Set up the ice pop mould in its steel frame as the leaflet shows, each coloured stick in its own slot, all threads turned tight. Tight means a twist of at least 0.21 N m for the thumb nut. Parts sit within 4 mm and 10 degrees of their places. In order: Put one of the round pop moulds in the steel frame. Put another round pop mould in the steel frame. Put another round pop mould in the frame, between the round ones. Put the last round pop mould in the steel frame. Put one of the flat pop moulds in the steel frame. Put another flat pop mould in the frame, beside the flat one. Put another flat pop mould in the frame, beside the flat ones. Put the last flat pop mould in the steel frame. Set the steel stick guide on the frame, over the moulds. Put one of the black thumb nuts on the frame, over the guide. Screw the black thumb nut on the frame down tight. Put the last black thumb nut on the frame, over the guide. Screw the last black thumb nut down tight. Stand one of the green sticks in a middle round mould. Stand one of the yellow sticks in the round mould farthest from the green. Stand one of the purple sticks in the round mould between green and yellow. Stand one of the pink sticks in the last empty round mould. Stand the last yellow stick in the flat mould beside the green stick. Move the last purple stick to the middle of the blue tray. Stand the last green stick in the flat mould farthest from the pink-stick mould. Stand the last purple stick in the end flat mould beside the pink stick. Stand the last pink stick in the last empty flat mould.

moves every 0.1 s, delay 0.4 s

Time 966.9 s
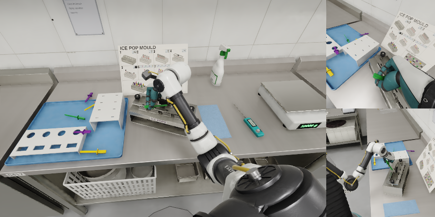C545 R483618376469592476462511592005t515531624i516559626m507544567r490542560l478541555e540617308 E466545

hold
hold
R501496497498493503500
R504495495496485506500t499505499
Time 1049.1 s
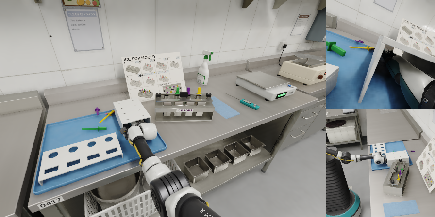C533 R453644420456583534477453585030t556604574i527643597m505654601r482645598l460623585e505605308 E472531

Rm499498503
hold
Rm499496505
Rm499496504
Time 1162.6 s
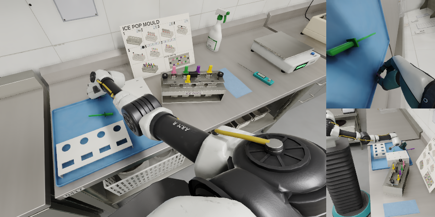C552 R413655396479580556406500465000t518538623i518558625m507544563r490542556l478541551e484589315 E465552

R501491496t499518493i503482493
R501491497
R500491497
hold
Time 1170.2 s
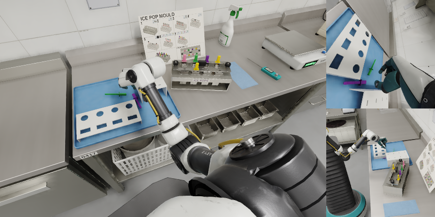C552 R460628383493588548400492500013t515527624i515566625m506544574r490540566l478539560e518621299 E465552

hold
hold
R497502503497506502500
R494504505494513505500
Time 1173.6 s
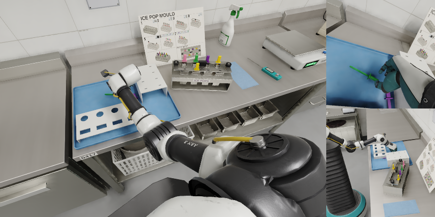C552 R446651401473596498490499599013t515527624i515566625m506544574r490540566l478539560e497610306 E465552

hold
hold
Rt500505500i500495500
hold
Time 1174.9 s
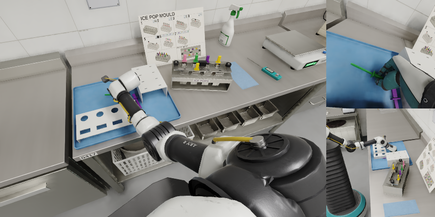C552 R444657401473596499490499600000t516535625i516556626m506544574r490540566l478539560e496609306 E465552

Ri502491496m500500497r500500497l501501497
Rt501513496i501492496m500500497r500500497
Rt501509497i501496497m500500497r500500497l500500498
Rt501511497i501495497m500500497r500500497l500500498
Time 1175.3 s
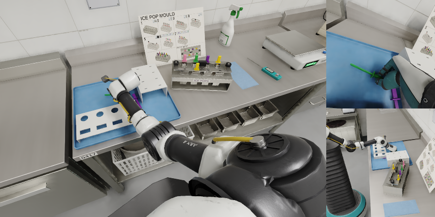C552 R444656401473596499490499600000t515534625i517552626m506544573r490540564l479539558e496609306 E465552

Rt501512496i501492496m500500497r500500497l500500498
Rt501510497i501492497m500500497l500501498
R500495499t500504499i500496499m500500497r500501498l500501498
R500490499m500500499r499502499l500501499
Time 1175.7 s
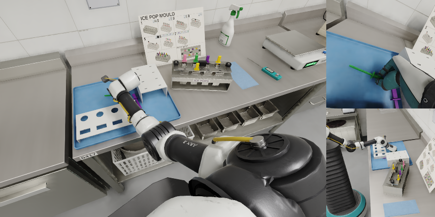C552 R444657401473596499490499600000t515535624i517553626m506544569r490540561l479540556e496609306 E465552

R500482499t501503499m500500501r499501501l500500501
R500473498m500500502
R500465498
R500459498
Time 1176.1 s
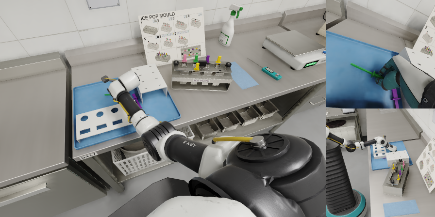C552 R444656401473596499490499600000t515536624i516555626m506544565r490541558l479541553e496609306 E465552

R500452499
R500446499
R500443499
R500442499
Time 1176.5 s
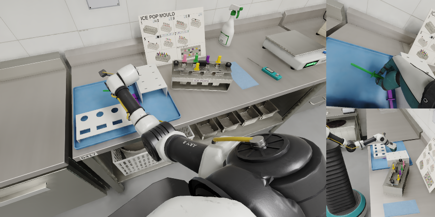C552 R444645401473596499490498600000t516535624i516555626m506544567r490542559l478541554e496609306 E465552

R500441499500499500500
R501442499500499499500
R510446503502496497500
R524457509506492494500
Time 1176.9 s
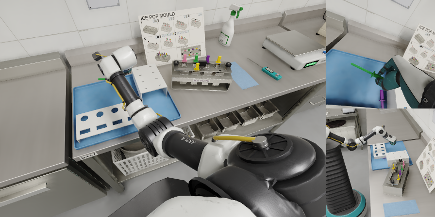C552 R444623401472596499490498600000t516535624i516555626m506544567r490542559l478541554e493603310 E465552

R537471514509488491500
R546486518511485489500
R550495519512483488500
R550499520513483488500
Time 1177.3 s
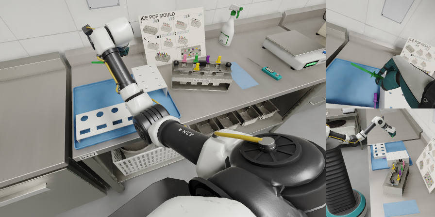C552 R447600403475597500486496599000t516535624i516555626m506544567r490542559l478541554e492596317 E465552

R549498519513484488500
R550499519513484488500t500505499i501494498m500500501r500500501
R549498519513483488500t500506499
R551499519513483488500i501493497m500500499r500500499
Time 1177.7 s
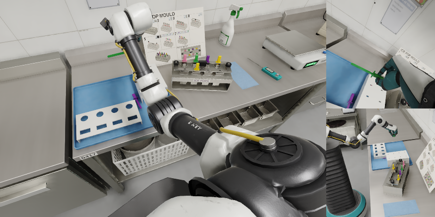C552 R467595411490599512463485592000t516535624i516555626m506544567r490542559l478541554e507598323 E465552

R551498519513483488500t501508498i501492497m500500498l501500499
R552499519513483488500r500501498
R551499519512484488500i501493498m500500498l500500498
R551499519513484488500
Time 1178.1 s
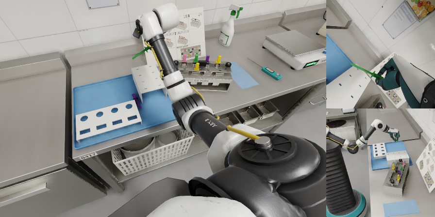C552 R488595420502595530439478576000t515535624i516554626m506544568r490541560l478541554e527599327 E465552

R551499519513483488500
R551499519513483488500
R552499519513483488500
R551499519513484488500
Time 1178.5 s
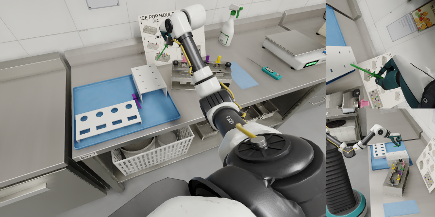C552 R510596430510587548419479555000t515536624i516554626m506544565r490542558l478541553e548594328 E465552

R551501519512484488500
R549503518512484488500t501506498i501493498
R539508514510487490500i501494498
R523515507507492494500t501504499i501495499m500500501l501500501
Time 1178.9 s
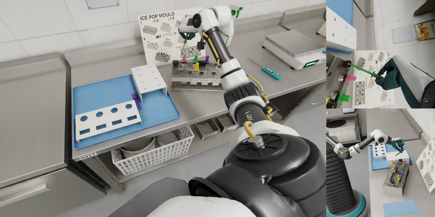C552 R532596439510575565405487530000t515536624i516554626m506544565r490542558l478541552e562585328 E465552

R508515501503496497500i501495498m500500502r500499501l501500502
R502508498r500499502
Rm500500502
R499498497
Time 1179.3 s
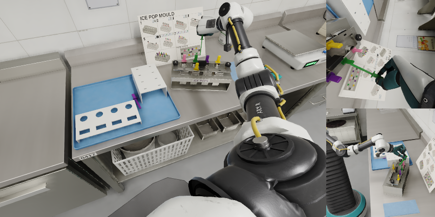C552 R550598447506563577400498509000t515535624i516554626m506544565r490542558l478541552e563578331 E465552

hold
hold
hold
hold
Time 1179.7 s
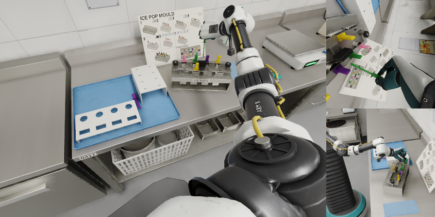C552 R552602447505562579400500507000t516535625i516554626m506544567r490541560l479541554e563578331 E465552

hold
hold
R499497497
R499497496
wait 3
R500501490
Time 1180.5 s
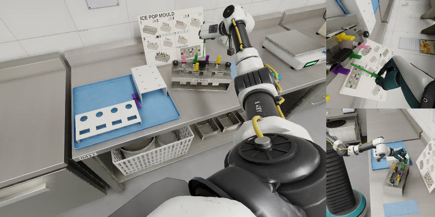C552 R552602447505562578400500507000t516535625i516554626m506544568r490541560l479541554e563578331 E465552

R499505481
R499503475495500500500
R498496474490500501500
R498492475486500501500
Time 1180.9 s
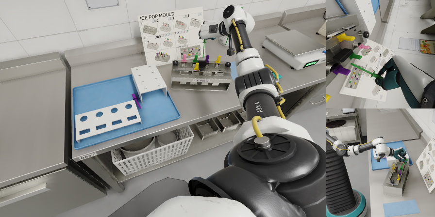C552 R552602446505562578400500507000t516535625i516554626m506544568r490541560l479541554e565579329 E465552

R497492475484500501500
R497494477484500501500
R499495482486500501500
R501492497491501501500
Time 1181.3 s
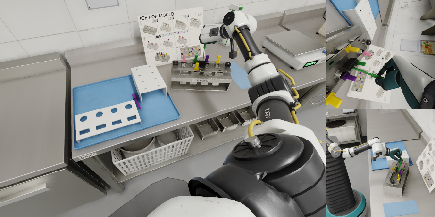C552 R551603436505571570400500507000t516535625i516554625m506544568r490541560l479541554e574579324 E465552

R502489511495504500500
R504490508499513498500
R507490498502522497500
R511490489503527496500t501506498i500496499l500500501
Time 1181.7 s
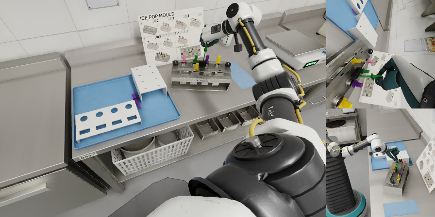C552 R551601430504583556400500508000t516535625i516554625m506544568r490541560l479541554e573577326 E465552

R511489487503528497500
R509491489503527497500
R508493491503527497500
R508495492503528497500
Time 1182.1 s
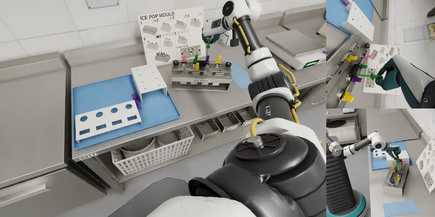C552 R554598431519583553405502530000t516535625i516554625m506544568r490541560l479541554e573578325 E465552

R509498492503528497500i501493498
R510502491503529497500t501506499m500500499r500500499l501500499
R511505491503528496500t501507498i501492497
R511507491503528496500t501508498m500500498r500501498l500500498
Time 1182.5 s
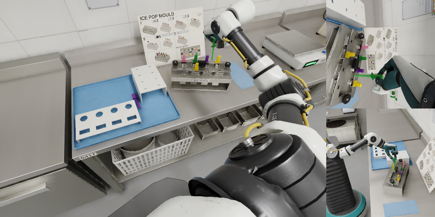C552 R560595427544579542427504568000t516536624i516555626m506544568r490541560l478541555e579581320 E465552

R511509492502528496500m500500498
R511511492502528496500
R511511492502528496500
R510509492502524497500
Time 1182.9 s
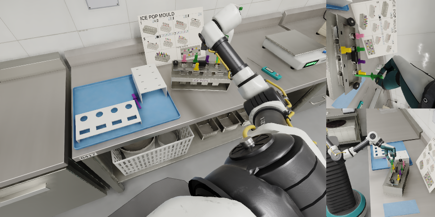C552 R565597423561575524460503592000t516535624i516554626m507544567r490542559l479541554e569591321 E465552

R507506494501518497500
R504503496501511498500t500506498i501494498r500500499
Ri501495498r499500500
Rt500505499m500500501r500500501l501500501
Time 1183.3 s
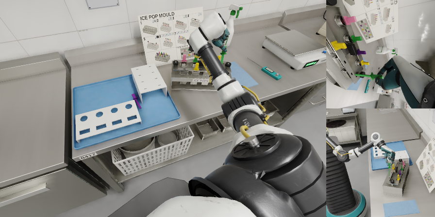C552 R571601419569572501498501600000t516536624i516554626m507544565r490542558l478541553e556596324 E465552

Ri501496499m500500502
Rr500499502
Rl500500501
hold
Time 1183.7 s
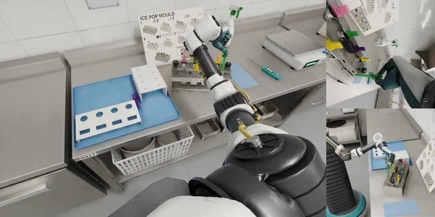C552 R572603418570571495507500600000t516535624i516554625m507544565r490542558l478541553e552597325 E465552

hold
hold
hold
R500498499
hold
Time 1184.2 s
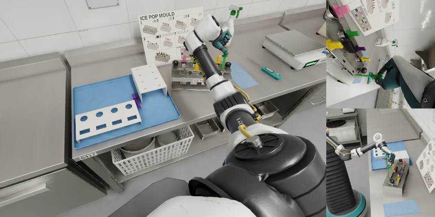C552 R572603419570571495507500600000t516536625i517555626m507544567r490541560l478540554e552597325 E465552

hold
hold
R496501501502500500500
R492503503503500500500
R493502501
R497499500
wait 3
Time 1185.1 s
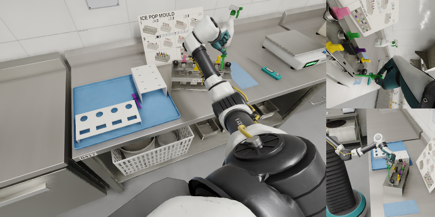C552 R570604420570571497507497600000t516536625i517555626m507544567r490541560l478540554e550598325 E465552

hold
R499498498
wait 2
R500498498
R500499498
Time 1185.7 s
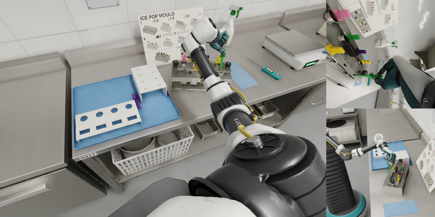C552 R570604420570571497507497600000t516536625i517555626m507544567r490541560l478540554e550598325 E465552

R500501498501500500500
R500504498
R500506498
R499505498
R499502498
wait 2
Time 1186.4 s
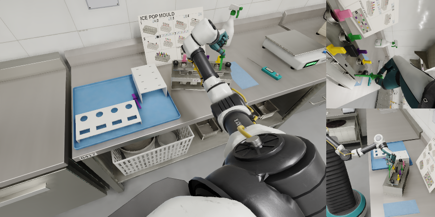C552 R570606420570571497507497600000t516536625i517555626m507544567r490541560l478540554e550599324 E465552

hold
hold
hold
hold
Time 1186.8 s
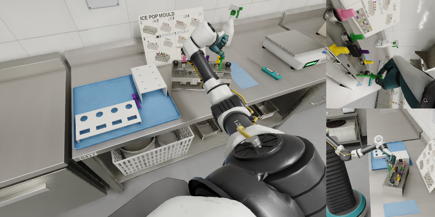C552 R570608420570571497507497600000t516536625i517555626m507544567r490541560l478540554e550599324 E465552

hold
R501506498501500501500
R503515497502500502500
R505521495502500503500t501504498i500495498m500500501
R505521495502499504500
R505520496502499504500
R504519496502500504500
R503515496
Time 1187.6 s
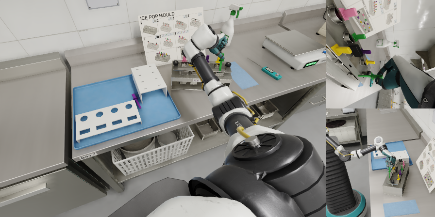C552 R571612420569572498507495600000t516536625i517555626m507544567r490541560l478540554e553601321 E465552

R502510497501500502500t501504499i501497499
R501505498t500501500i500499500
Rt500499500i500501500
Rt500497500i500503500
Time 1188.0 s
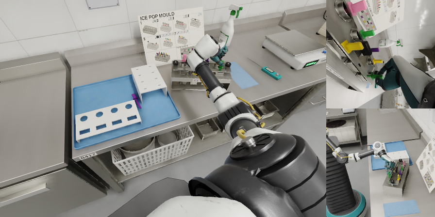C552 R572622418565576501507493600000t516535624i516554625m507544568r490541560l478540554e557603318 E465552

Rt500495500i499505500
Rt500494500i499509500m500500502r500500502l500500502
Rt499498500i499506500r500499504
Rm500500502r500499505
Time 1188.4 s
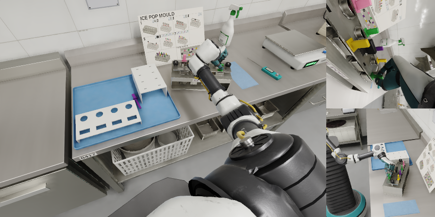C552 R573624418564577501507493599001t516534624i516556626m507544568r490541560l478540554e558603317 E465552

Rm500500502r500499503l500500502
Rm500500502r500500502
Rm500500502
Rm500500502l501500501
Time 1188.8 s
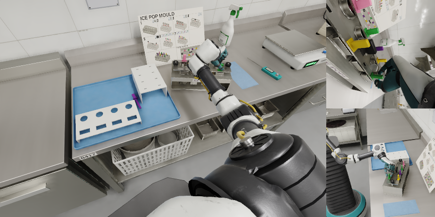C552 R573624418564577501507493599010t516529624i515563626m507544570r490540563l478540556e558603317 E465552

hold
R498497499
R493491499m499499501l500499501
R487484498
R481480497501501501500
R477481494501504503500t500497500i500503500
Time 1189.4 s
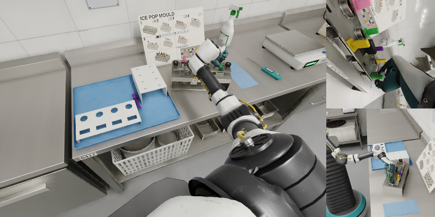C552 R573624418564577501507493599009t515530624i515564626m507544573r490540566l478540558e558603317 E465552

R469488490503509507500
R462497485504514510500
R458503482506518513500
R457505480506519514500
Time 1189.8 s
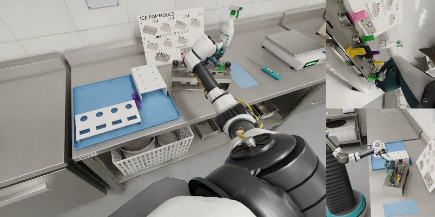C552 R566618417562578500510492599009t515530624i515564626m506543574r490540566l478539559e553603319 E465552

R457506479506520515500
R456506479507520515500
R457506479506520515500
R457507478506520515500
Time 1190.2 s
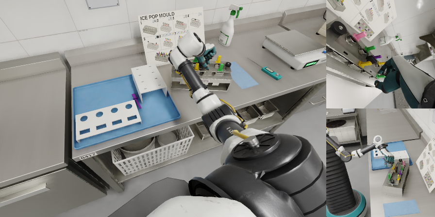C552 R548619411547588494534488593013t515527624i516566626m506543574r490540566l478539559e540607319 E465552

R458507478506520515500
R460507479506518514500
R467504483505515512500
R477502488503511508500
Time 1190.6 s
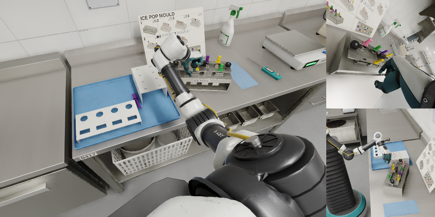C552 R529623402524597493562490578013t515527624i516566626m506543574r490540566l478539559e527610317 E465552

R488501493501506505500
hold
R500499499500500500500
hold
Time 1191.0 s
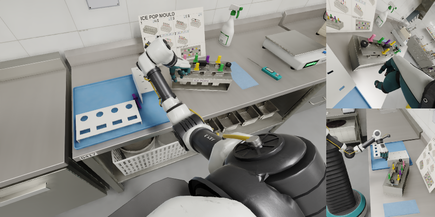C552 R516625396507600497578496563013t515527624i516566626m506543574r490540566l478539559e520611314 E465552

hold
B500501500
B505507504
B513519511
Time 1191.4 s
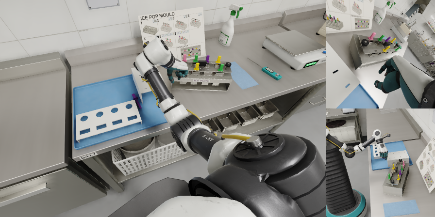C552 R514626396505600497580498560013t515527624i516566626m506543574r490540566l478539559e518612313 E465552

B522532518
R491498499 B528541523
B530545525
B528542524
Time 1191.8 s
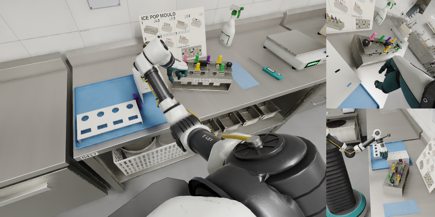C552 R512626396504600497580498560013t515527624i516566626m506543574r490540566l478539559e514611314 E464552

B523534520
B515522513
B506509505
hold
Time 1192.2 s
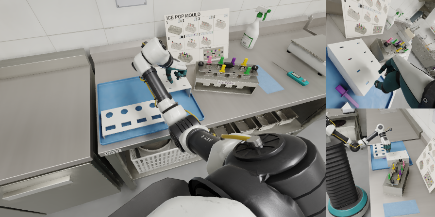C552 R514626395506600497580497560013t515527624i516566626m506543574r490540566l478539559e519612313 E465552

hold
hold
hold
hold
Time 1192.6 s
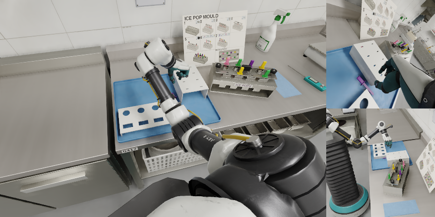C552 R516626395505600497580498560013t515527624i516566626m506543574r490540566l478539559e520612313 E465552

hold
hold
hold
R501498499 E497499
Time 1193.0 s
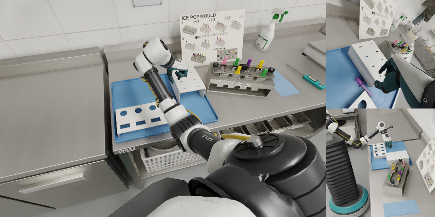C552 R513626395505600497580498560013t515527624i516566626m506543574r490540566l478539559e517611313 E465552

E480493
R498498498 E452484
E427476
E419473
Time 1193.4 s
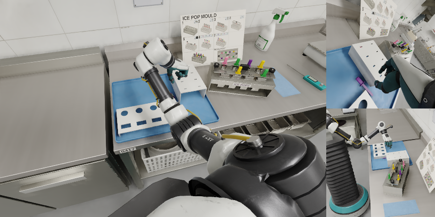C552 R514626396505600497580498560013t515527624i516566626m506543574r490540566l478539559e517612314 E464552

E434478
hold
hold
hold
